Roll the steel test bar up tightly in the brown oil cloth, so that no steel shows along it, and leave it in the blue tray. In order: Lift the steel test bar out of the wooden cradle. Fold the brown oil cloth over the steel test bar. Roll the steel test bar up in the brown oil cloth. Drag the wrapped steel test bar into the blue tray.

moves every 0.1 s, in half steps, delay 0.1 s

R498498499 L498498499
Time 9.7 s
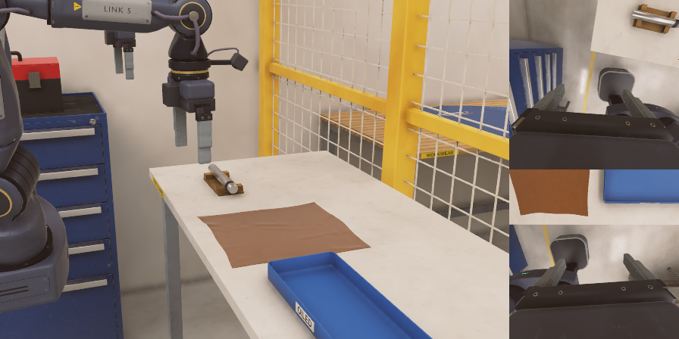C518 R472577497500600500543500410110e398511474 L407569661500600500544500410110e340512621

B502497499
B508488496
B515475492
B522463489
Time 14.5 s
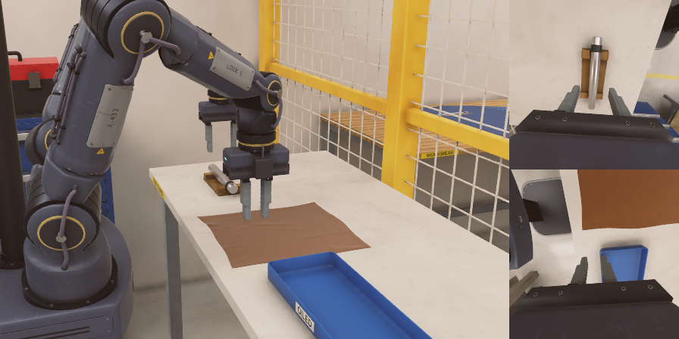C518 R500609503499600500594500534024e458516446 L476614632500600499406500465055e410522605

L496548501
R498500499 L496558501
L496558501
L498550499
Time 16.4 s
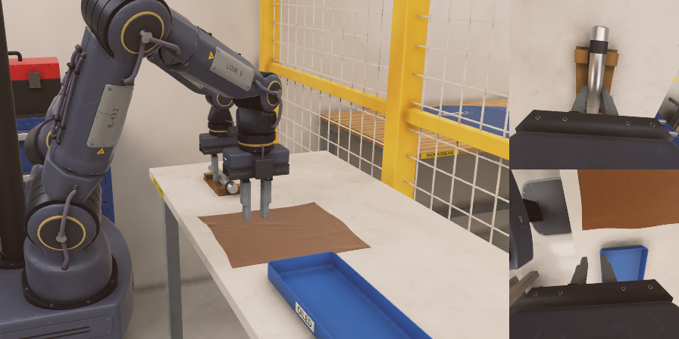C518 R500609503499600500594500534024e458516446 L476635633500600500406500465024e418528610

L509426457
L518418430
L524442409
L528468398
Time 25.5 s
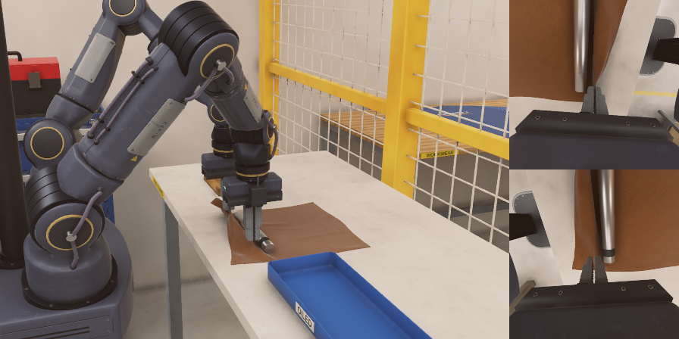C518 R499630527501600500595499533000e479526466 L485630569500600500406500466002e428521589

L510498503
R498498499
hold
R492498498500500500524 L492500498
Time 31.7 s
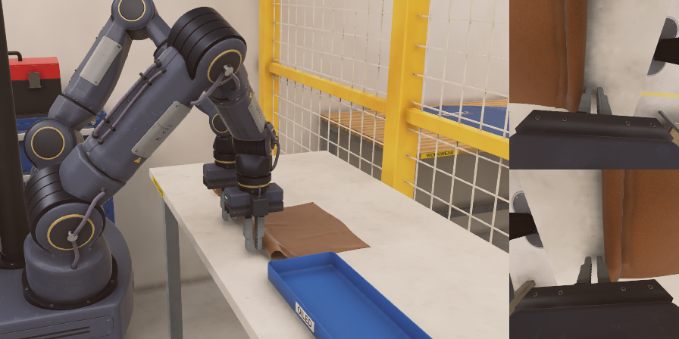C518 R500637528500600500594500533010e482530469 L485638569499600500406499466009e433524589

R522478509e506506494 L525478508
R521480507 L523482507
R527486507 L525486508
R532490512 L531488510
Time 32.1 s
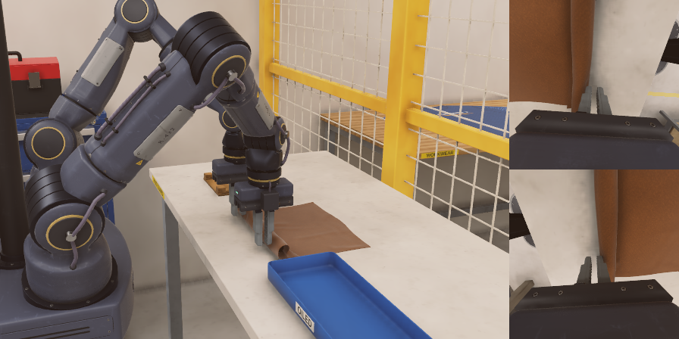C518 R504634529500600500594500534010e483530469 L490634570500600500406500466009e433525589

R539494515 L541494515
R549498518 L549498518
R555502517 L555502519
R555502517 L555502519
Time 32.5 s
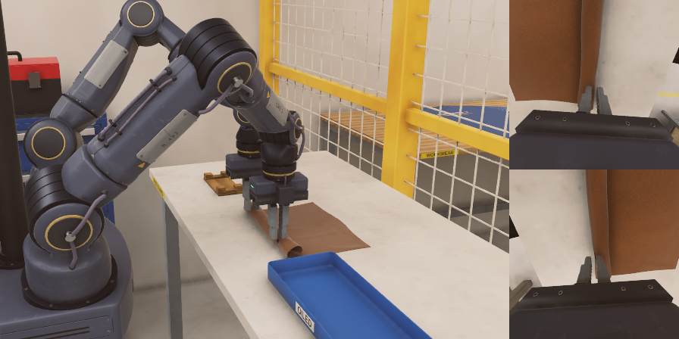C518 R514632533500600500594500533010e487535472 L500632574500600500406500466009e439529590

R553502517 L551502516
R551498518 L550498516
R534488513 L534488511
R513478504 L513478504
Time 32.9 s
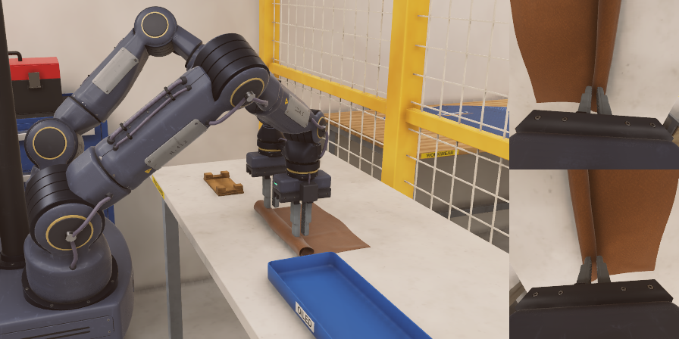C518 R524632536499600500594501533010e490539475 L510632577500600500406499466009e444533590

R475474492 L475474492
R443482482 L443482482
R429496478 L430496476
R436510478 L438510478
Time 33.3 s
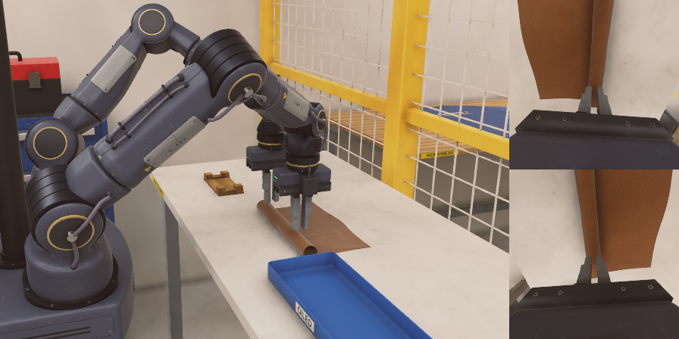C518 R521628535500600500594500534010e488536473 L506629576500600500406500466009e440530590

R461512485 L460512487
hold
hold
hold
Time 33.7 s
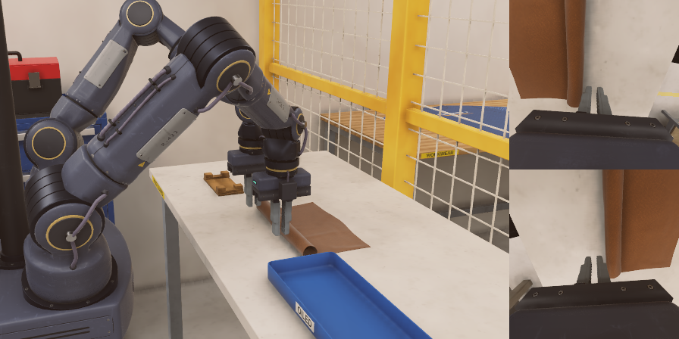C518 R513630532500600500594500533010e485532470 L498630573500600500406500466009e436526590

R498518499 L499518497
R500536500 L501536498
R508540502 L508540502
R517526505 L517526507
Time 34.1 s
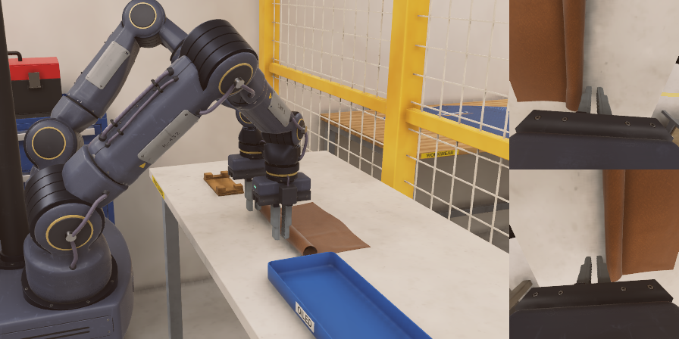C518 R513635533500600500594500534010e487535472 L498635573500600500406499466009e439529590

R521504507 L520504509
R523484507 L522484509
R523478507 L523478507
R523482507 L523482507
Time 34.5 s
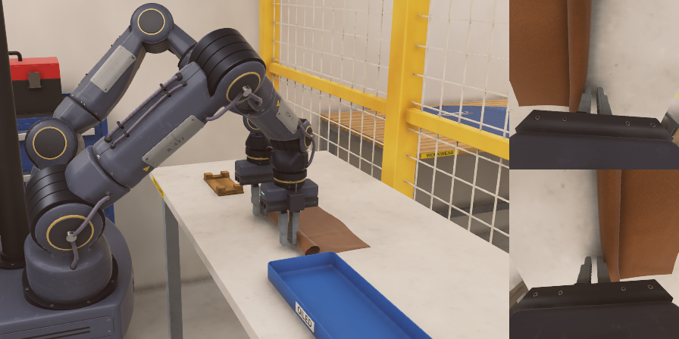C518 R517636534500600500594500533010e489536473 L502636575500600500406500466009e441531590

R526486510 L527486508
R530488512 L532488512
R541494515 L541494515
R551498516 L550498516
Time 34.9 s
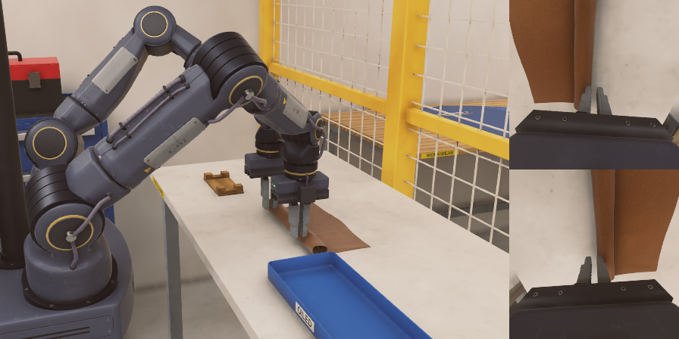C518 R523633536500600500594500534010e490538475 L508633577500600500406500466009e443533591

R555500517 L555500517
R555502519e524540522 L557500520
R555502519 L555502519
R553500517 L553500519
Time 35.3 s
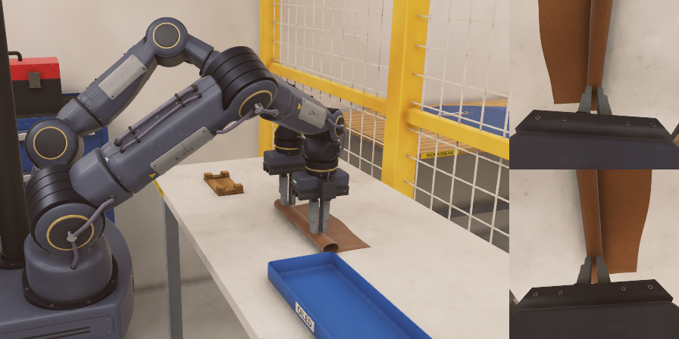C518 R535632541499600500594501534010e495547480 L521632581500600500406500466009e452541590

R538490512 L536490513
R513480504 L513480504
R473474492 L474472490
R440480479 L440480479
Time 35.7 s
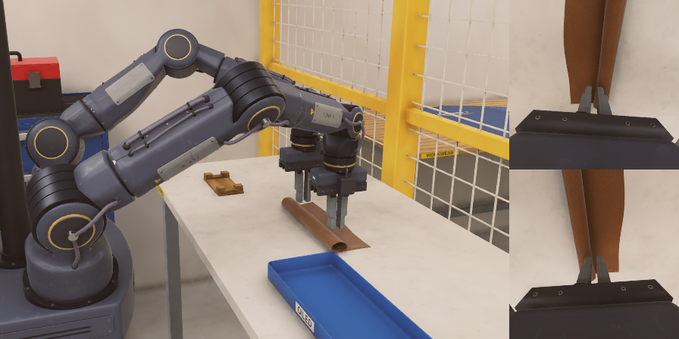C518 R542630543499600500594501533010e495547482 L527630583500600500406499466009e452542590

R429496473 L428496477
R434510477 L435510480
R460512487 L461512485
R485504495
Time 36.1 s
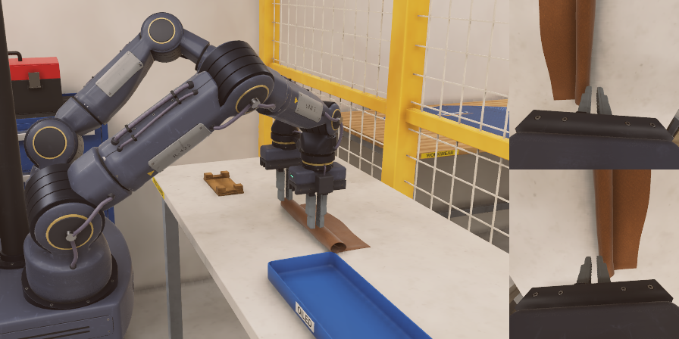C518 R528630538500600500594500534010e491540476 L514630579500600500406500466009e445534590

L496500499
hold
hold
hold
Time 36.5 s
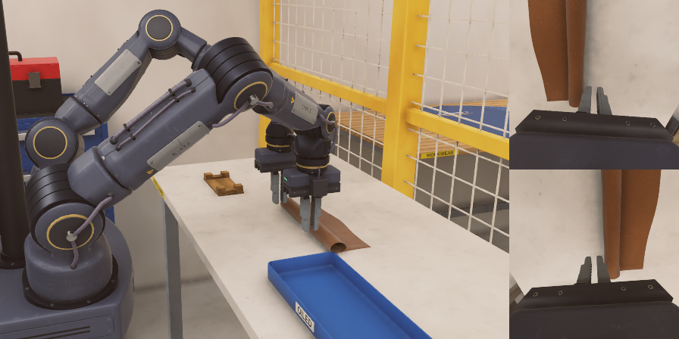C518 R528630538500600500594500533010e491540476 L513630579500600500406500466009e445534590

hold
R496518499 L498518499
R494536498 L496536499
R504540501 L504540501
R515526505 L513526504
